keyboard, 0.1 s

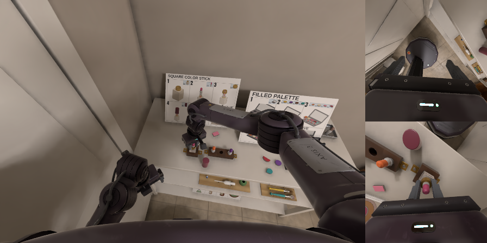R 56 735 395, 0 100 0, -89 0 -46, 27. L -134 618 153, 0 100 0, 84 0 54, 110. Base. Camera 1632, 0 80 60, 100 0 0

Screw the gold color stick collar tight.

R> r1 e11 x27
